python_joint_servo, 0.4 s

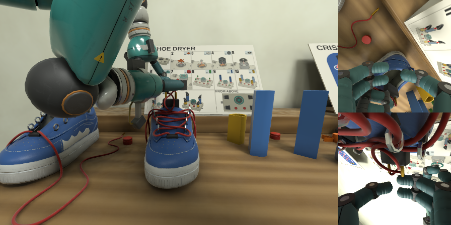R joints 150 -1 -132 91 -108 105 -118, 561 -9 164, 81 -58 3, 58 82 1, 6, tips 0 -12 129, 12 11 131, -12 11 130. L joints 117 43 -68 68 -82 91 7, 616 51 142, 3 -17 -98, 71 -69 14, 17, tips 0 18 130, 12 -17 131, -12 -17 131. Torso joints 379. Base. Head 0 10. Camera 187 0 159, 98 0 -17, 0 -100 0
right.servo_j([2.622, -0.014, -2.301, 1.581, -1.885, 1.833, -2.062])
right.gripper.move(0.006)
right.move_thumb(0.000, -0.012, 0.129)
right.move_index(0.012, 0.011, 0.131)
right.move_middle(-0.012, 0.011, 0.130)
left.servo_j([2.048, 0.752, -1.180, 1.180, -1.438, 1.590, 0.123])
left.gripper.move(0.017)
left.move_thumb(0.000, 0.018, 0.130)
left.move_index(0.012, -0.017, 0.131)
left.move_middle(-0.012, -0.017, 0.131)
torso.move(0.379)
base.move(0.000, 0.000, 0.000)
head.move(0.000, 0.175)

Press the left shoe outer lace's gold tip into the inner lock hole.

right.servo_j([2.608, -0.026, -2.306, 1.573, -1.884, 1.830, -2.063])
right.move_middle(-0.012, 0.011, 0.131)
left.servo_j([2.049, 0.751, -1.180, 1.175, -1.438, 1.591, 0.120])
left.gripper.move(0.018)
head.move(0.002, 0.175)
